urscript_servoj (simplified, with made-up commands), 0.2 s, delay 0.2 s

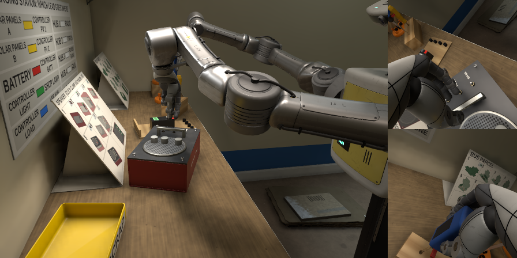R joints 64 94 -46 81 82 -73 28, 632 -682 1067, 1 0 -100, 93 -36 1, 35, tips 15 26 134, 24 77 135, 7 78 135, -12 77 131. L joints 97 7 -51 60 94 -90 -30, 627 -201 989, 5 24 -97, 22 95 24, 28, tips 15 -29 134, 25 -73 135, 7 -73 135, -11 -44 71. Torso joints 578. Base. Camera 615 645 1271, -7 -93 -36, -100 6 2
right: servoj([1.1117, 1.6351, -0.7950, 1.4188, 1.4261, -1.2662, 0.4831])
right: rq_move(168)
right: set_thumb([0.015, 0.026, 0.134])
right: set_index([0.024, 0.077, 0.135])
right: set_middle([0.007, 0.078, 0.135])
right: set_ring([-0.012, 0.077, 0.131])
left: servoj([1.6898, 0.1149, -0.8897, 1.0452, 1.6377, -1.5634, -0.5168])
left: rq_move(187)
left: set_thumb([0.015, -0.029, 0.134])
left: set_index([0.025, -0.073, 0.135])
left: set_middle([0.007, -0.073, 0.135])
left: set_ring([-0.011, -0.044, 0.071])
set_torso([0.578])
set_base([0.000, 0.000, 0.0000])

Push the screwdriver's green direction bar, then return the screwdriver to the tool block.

right: servoj([1.0668, 1.6437, -0.8009, 1.4456, 1.4187, -1.2219, 0.5020])
right: rq_move(204)
right: set_thumb([0.022, 0.070, 0.115])
right: set_index([0.023, 0.050, 0.127])
right: set_middle([0.007, 0.064, 0.130])
right: set_ring([-0.011, 0.070, 0.129])
left: set_thumb([0.015, -0.029, 0.135])
